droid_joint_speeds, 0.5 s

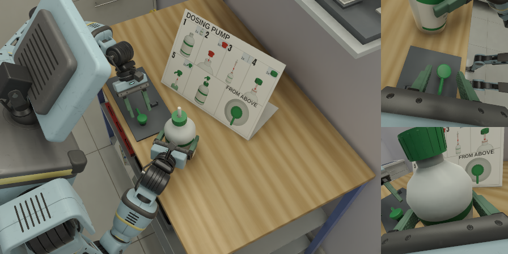R joints 34 2 -16 126 -149 56 -20, 523 -45 92, 74 64 -21, 65 -76 0, 99. L joints 106 55 -84 117 -79 58 -35, 452 126 70, -1 -59 -80, -100 2 -1, 54. Torso joints 379. Camera 185 -723 1210, 28 50 -82, 88 -48 0

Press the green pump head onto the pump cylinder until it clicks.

[0.00, 0.00, 0.00, 0.00, 0.00, 0.00, 0.00, 0.13, -0.12, -0.07, -0.05, -0.04, -0.13, -0.11, -0.02, 0.51, 0.000]
